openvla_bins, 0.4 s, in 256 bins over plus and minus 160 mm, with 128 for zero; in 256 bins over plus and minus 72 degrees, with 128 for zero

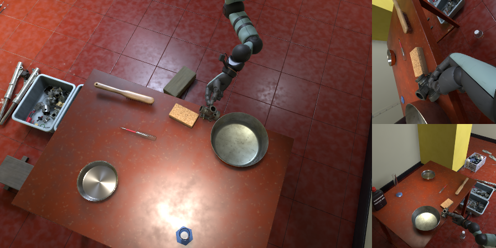R 102 -87 1169, -21 91 -35, -61 16 78, 0, tips 15 42 124, 21 49 124, 5 56 126, -12 43 56, -28 40 51. Base. Camera 1087, 1 -39 -92

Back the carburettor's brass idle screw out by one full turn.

129 129 128 138 83 146 0 128 128 128 128 128 128 128 128 128 128 128 128 128 128 128 128 128 128
